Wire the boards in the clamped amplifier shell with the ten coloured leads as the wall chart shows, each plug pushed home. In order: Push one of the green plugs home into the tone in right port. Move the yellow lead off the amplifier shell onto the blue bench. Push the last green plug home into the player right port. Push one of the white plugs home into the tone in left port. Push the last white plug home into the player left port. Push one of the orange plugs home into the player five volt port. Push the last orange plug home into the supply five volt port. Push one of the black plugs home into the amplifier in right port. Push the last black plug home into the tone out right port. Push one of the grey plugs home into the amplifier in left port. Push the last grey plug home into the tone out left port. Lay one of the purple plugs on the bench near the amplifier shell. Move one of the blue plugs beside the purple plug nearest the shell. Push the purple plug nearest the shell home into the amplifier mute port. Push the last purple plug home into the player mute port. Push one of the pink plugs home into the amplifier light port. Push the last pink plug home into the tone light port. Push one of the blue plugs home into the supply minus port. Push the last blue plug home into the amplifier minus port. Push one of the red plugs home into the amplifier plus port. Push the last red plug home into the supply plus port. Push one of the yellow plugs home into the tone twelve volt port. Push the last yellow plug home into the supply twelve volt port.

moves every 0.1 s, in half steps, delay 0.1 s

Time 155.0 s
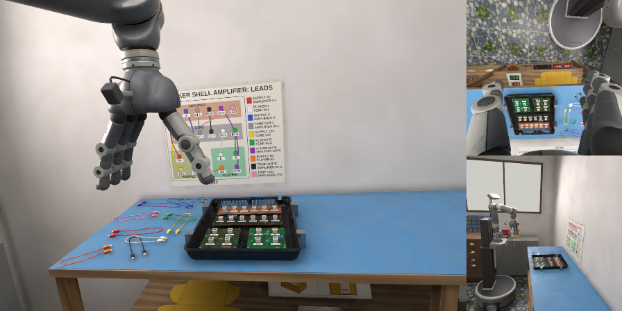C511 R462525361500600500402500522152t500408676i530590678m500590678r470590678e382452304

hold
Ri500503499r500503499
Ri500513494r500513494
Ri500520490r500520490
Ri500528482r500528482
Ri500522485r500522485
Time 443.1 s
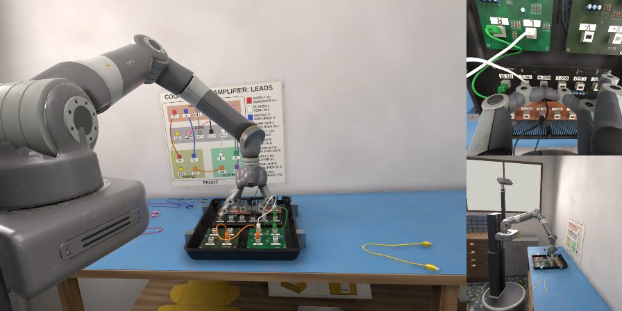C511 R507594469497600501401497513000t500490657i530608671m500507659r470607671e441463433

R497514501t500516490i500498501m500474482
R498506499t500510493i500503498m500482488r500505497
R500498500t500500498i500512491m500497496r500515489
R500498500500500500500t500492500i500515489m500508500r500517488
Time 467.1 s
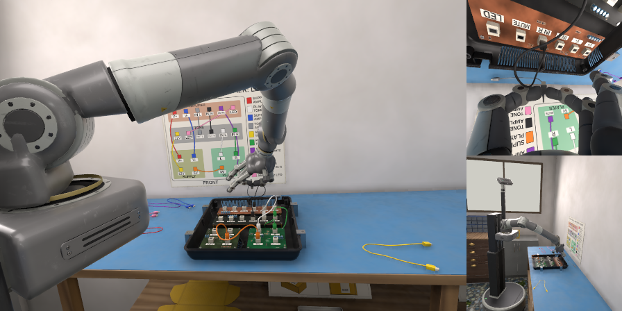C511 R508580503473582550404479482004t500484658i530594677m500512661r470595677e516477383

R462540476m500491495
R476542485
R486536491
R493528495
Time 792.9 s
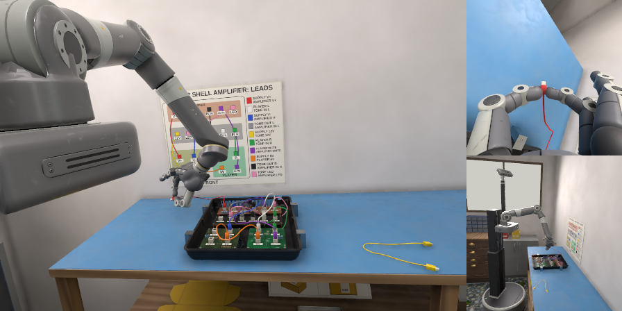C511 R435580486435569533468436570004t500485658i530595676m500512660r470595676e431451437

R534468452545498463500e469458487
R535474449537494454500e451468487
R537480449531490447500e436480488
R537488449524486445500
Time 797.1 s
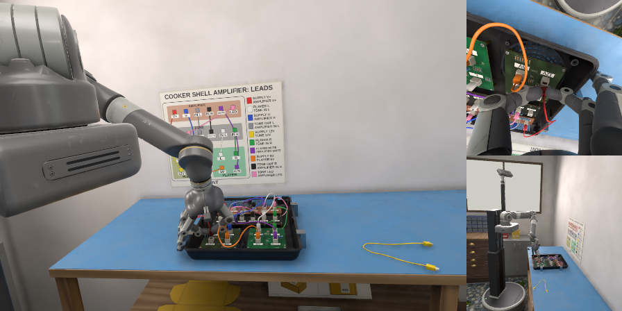C511 R472594436502596528401505488004t500485658i530594677m500512661r470594677e389475431

R499490502i500501500r500501500
R499482502501504503500
R501478490502524518500
R503482484499542532500e583446529
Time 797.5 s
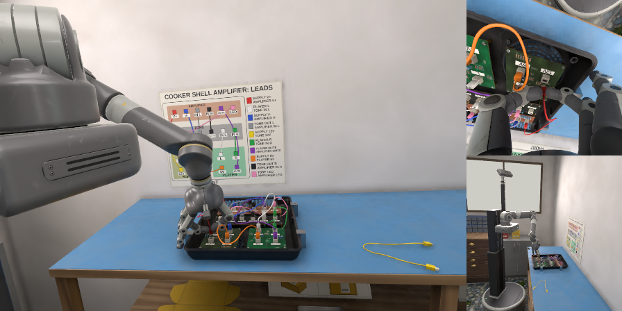C511 R472592436501596528401505489004t500485658i530594677m500512661r470595677e389473431

R508490513500530523500m500490494e559464519
R507496547t500507496m500488493e520486505
R503498563t500508495i500500499m500487492e498494499
R505500559498500499500t500506497i500499500m500491495r500499500e494500498
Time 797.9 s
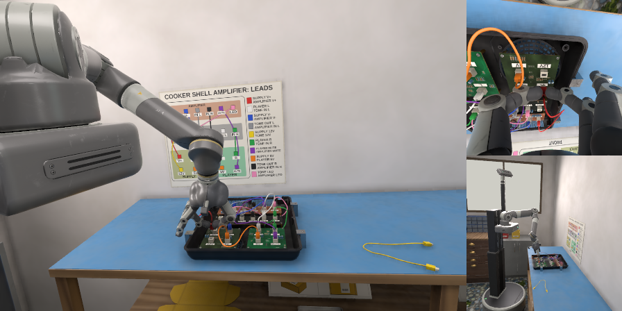C511 R473589439492595530401489509004t500485658i530594677m500512661r470595677e400465435

R504504535498502493500
R500508511498504487500
R496504501500504489500i500501500m500490494r500501499
R498500499
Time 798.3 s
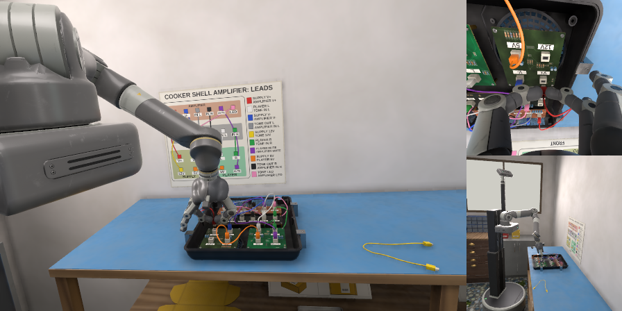C511 R474590448497596528401494510004t500485658i530594677m500512661r470593677e395466433

Rm500491495
hold
hold
hold
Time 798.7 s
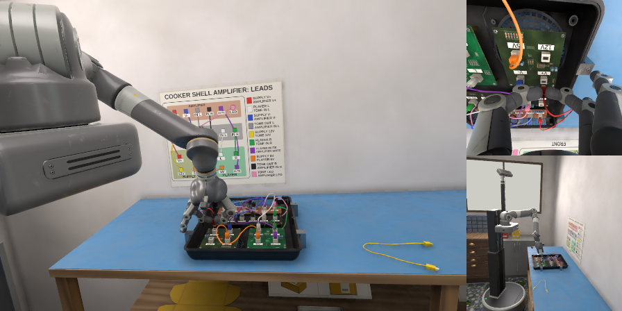C511 R474590448499596528401496511004t500485658i530595676m500512661r470594676e394467433

R500506500
R503512499
R501510498
R500508500
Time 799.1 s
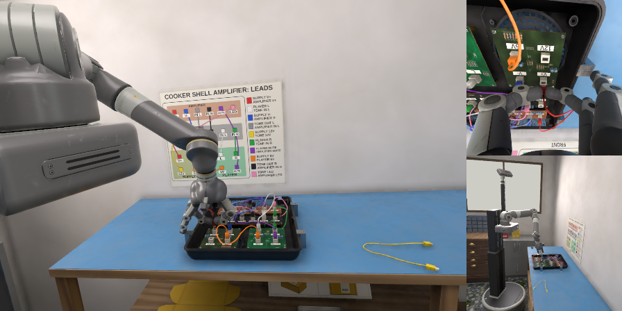C511 R474592447499596528401496511004t500485658i530595676m500512661r470594676e394468433

R500506500t500507496m500489494
R502506501t500508496m500487493
R502504501t500508495m500487492
R500504500t500509495m500486492
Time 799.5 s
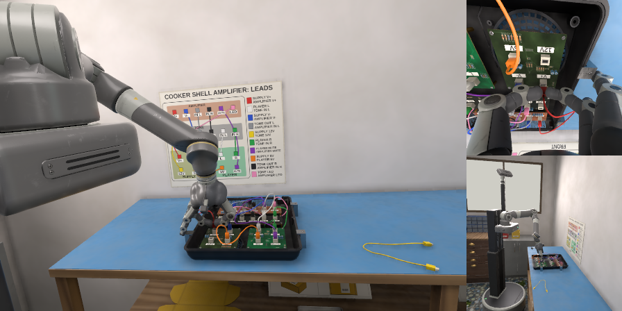C511 R474593447499596528401496511004t500485658i530596676m500512661r470594676e395469433

Rt500510494m500484491
Rt500511493m500483489
Rm500482489
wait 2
R502502501487500500500
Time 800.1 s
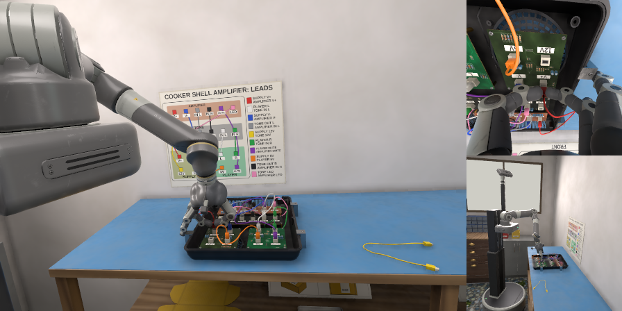C511 R474593447499596528401496511004t500485658i530596676m500512661r470594676e395469433

R501504503476500502500
R499504502470500502500e496504499
R499504502470500502500
R499504502474500501500
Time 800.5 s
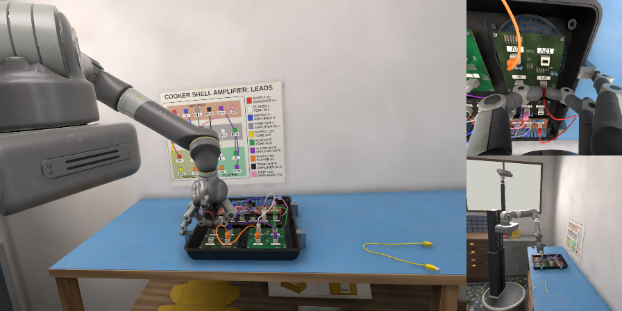C511 R474594447498598517401496512004t500485658i530596676m500512661r470595676e394468433

R500506500481500500500
R501506498489500500500
hold
hold
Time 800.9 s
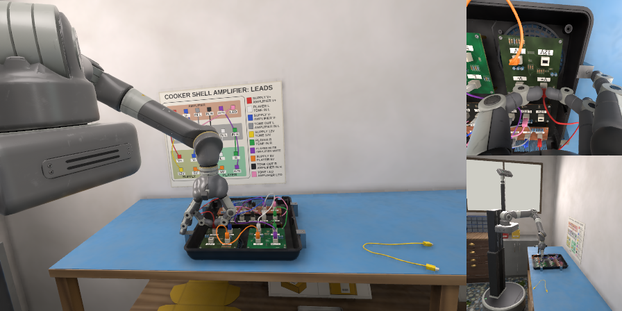C511 R474594448498600501401498512004t500485658i530595676m500512661r470595676e395469433

R499510496t500513492m500479487
R499512496t500517489m500474482
R499514496m500473482
R499516497
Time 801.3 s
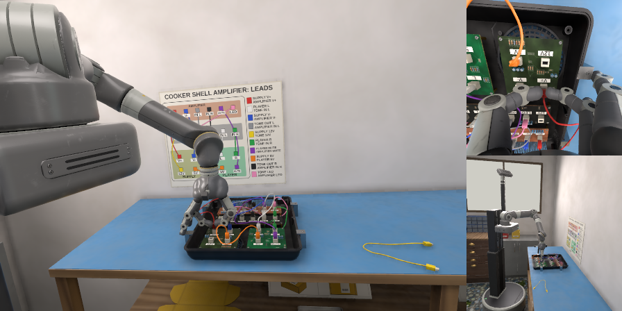C511 R474594447498600501401498512004t500485658i530595676m500512660r470595676e395469433

R499518497
R501516498
Rm500473481
hold
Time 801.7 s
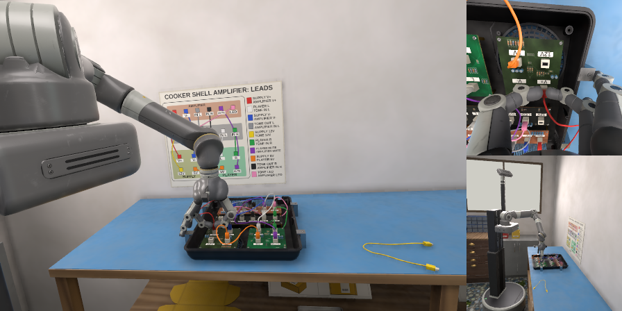C511 R474595447498600501401498512004t500485658i530596676m500513661r470595676e395470433

hold
R500504500
R500498500500500500500i500499500m500473482
R500496500t500512492i500505498m500480487r500508497
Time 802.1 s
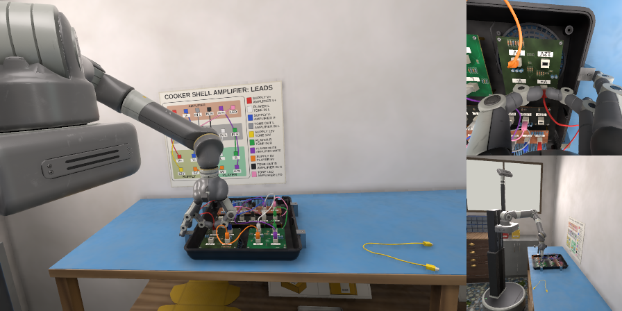C511 R474595447498600501401498512004t500485658i530596676m500512661r470595676e395470433

Rt500503497i500517490m500493495r500520489
Rt500497499m500503498r500523486
Rt500496500i500516489m500505499r500518488
Rt500495500i500515488m500506500r500514489
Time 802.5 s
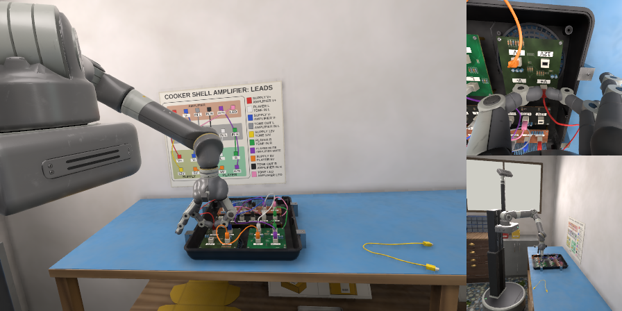C511 R474595447498600501401498512005t500484658i530610668m500513659r470614665e395470433

Rt500497500i500512491m500504501
Rt500499500i500508494m500501500
hold
R501494503e496502499
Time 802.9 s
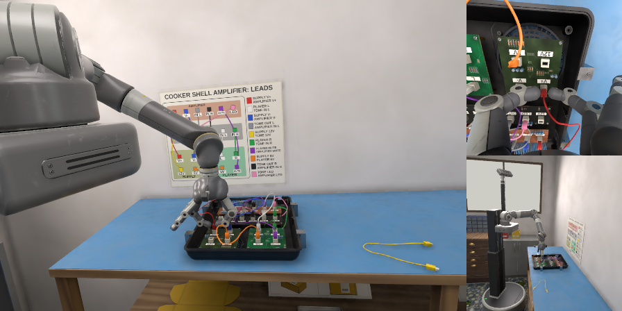C511 R474595447498600501401498512013t500481658i530625657m500517660r470624657e395469433

R502488507
R502488507499500502500
R500494506
R501498504
